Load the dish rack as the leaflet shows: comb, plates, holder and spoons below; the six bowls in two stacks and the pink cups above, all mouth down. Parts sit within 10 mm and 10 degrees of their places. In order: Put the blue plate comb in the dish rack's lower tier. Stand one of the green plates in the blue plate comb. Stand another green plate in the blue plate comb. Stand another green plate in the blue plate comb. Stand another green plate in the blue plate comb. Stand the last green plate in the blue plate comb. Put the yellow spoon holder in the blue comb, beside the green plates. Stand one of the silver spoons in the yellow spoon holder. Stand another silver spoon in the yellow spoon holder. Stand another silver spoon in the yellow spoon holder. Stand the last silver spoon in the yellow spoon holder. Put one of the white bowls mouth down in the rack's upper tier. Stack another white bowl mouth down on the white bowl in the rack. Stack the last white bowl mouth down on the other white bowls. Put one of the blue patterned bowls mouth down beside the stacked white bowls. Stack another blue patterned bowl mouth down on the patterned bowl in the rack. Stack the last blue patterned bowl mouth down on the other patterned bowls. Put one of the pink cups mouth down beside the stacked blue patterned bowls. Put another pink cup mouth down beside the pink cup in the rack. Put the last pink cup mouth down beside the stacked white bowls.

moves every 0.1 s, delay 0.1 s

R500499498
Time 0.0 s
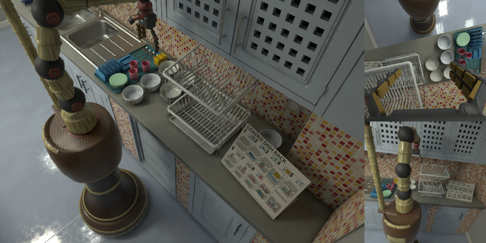C552 R456717546500600501443500582132e375634481

R496499495
R492499491
R486498486
R482497481
R482498481
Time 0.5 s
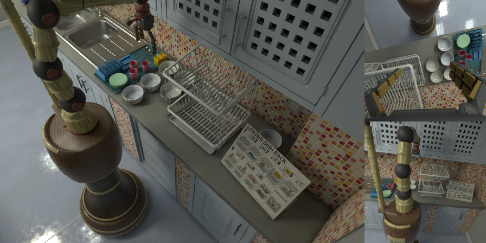C552 R452717543500600500443500582132e371634478

R486498485
R492499491
hold
R500499498
hold
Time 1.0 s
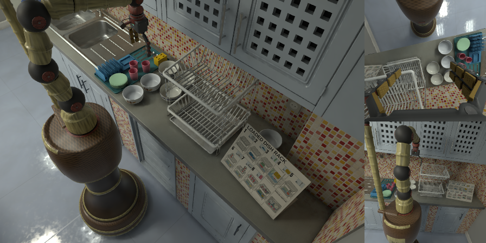C552 R447717538500600501443500582132e365634473

hold
hold
hold
R499497497
R499497496
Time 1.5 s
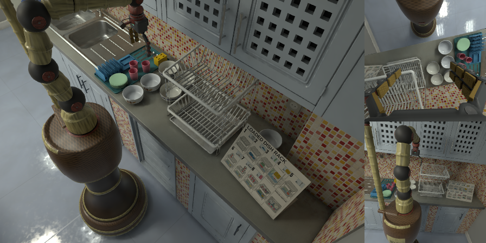C552 R446717537500600500443500582132e365634473

hold
R499498497
hold
hold
B500501500
B501507503
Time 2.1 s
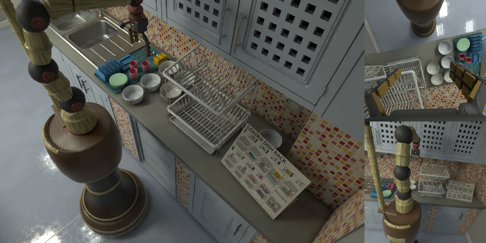C552 R446716537500600500443500582132e365634473

B501517506
B502528510
B502538514
B503546518
B503553520
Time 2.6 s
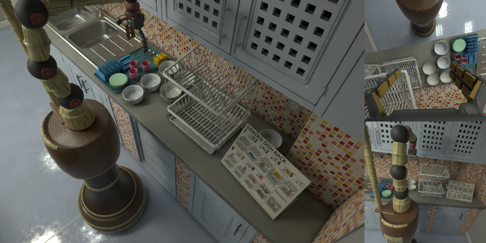C552 R439716548500600501441499581132e359634482

B504557521
B504560522
B503560522
B503558521
B503554520
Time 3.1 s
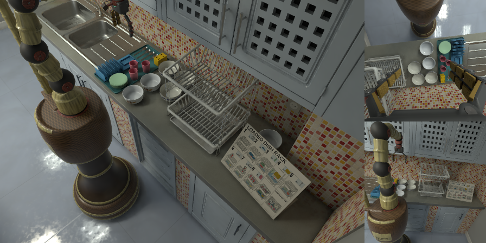C552 R416716580500600500435500576132e342634508

B503548518
B503541515
B502531512
B501521508
B501510504
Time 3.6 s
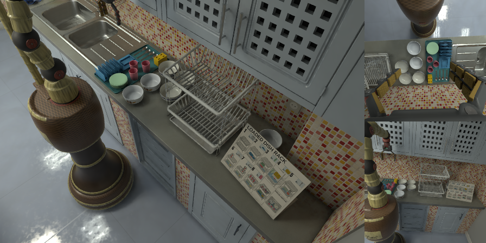C552 R396716604501600500430500572132e327634527

hold
hold
hold
hold
hold
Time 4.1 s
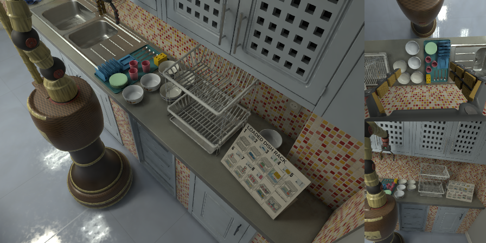C552 R395716605500600501430500571132e325634529

hold
hold
hold
hold
R500502498e502503502
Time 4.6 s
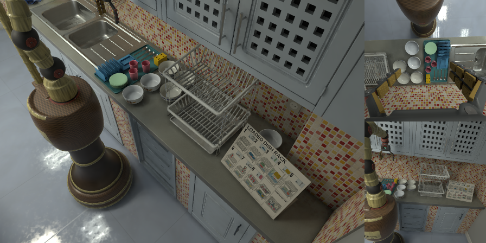C552 R394716606500600500430500571132e325634529

R499509499e502510502
R499517499e502518502
R500523498e502522502
R500525498e502522502
R500522498e502521502
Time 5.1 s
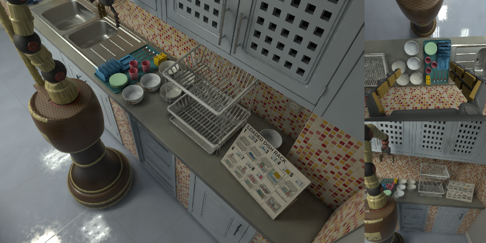C552 R394723606500600500430500571132e325640529

R500519498e502521502
R500519498e502521502
R500519498e502521502
R500518498e502521502
R500514498e501521501
